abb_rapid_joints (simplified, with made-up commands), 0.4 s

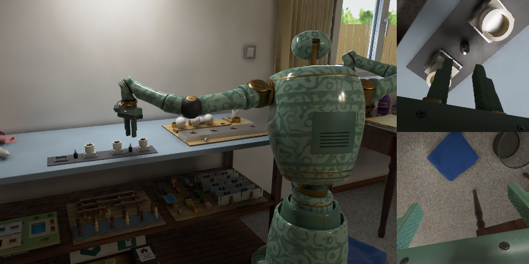R joints 126 73 -90 113 -126 133 -107, 455 -369 176, 0 0 -100, 99 17 0, 110. L joints 129 113 -87 58 119 -134 -53, 160 790 85, 1 -1 -100, 70 71 0, 27. Torso joints 187. Base. Camera -1317 689 522, 95 -13 -28, -13 -99 1
T_ROB_R: MoveAbsJ [125.6,72.9,-90.1,112.9,-125.9,133.0,-107.1], v10, fine, tool0;
T_ROB_R: g_MoveTo 110.0;
T_ROB_L: MoveAbsJ [129.4,112.8,-87.5,58.1,119.3,-133.8,-52.6], v10, fine, tool0;
T_ROB_L: g_MoveTo 27.1;
Set_torso [187.3];
Set_base [0.0,0.0,0.0];

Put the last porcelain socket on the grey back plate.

T_ROB_R: MoveAbsJ [125.3,72.8,-90.1,112.9,-125.9,132.7,-106.9], v10, fine, tool0;
T_ROB_L: MoveAbsJ [119.7,114.6,-83.0,79.2,134.1,-138.9,-30.9], v300, fine, tool0;
T_ROB_L: g_MoveTo 62.4;
Set_torso [188.4];
Set_base [0.0,-0.1,0.0];
